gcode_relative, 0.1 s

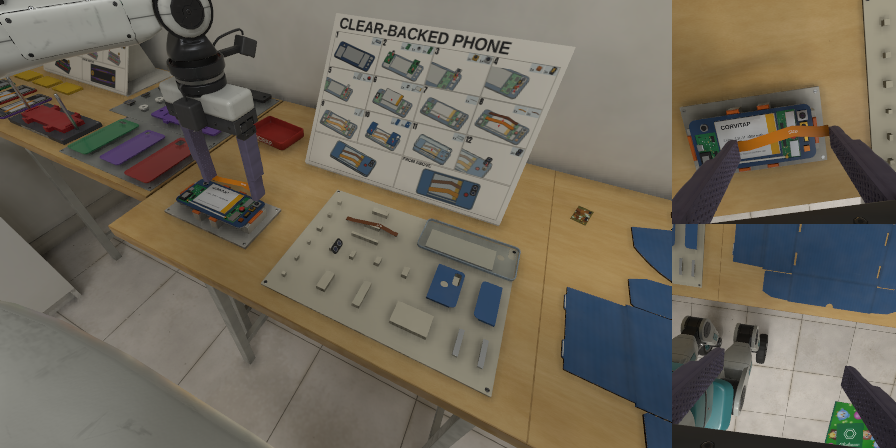R 279 -304 1199, 0 0 -100, 0 -100 0, 128. L 447 402 935, 1 -1 -100, -1 -100 1, 97. Base. Head 28 46. Camera 141 38 1286, 61 33 -72, 47 -88 0

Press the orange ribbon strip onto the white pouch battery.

T2 G91 G1 X-6.7 Y12.1 Z-6.3 A0.0 B0.0 C0.0 S94.6
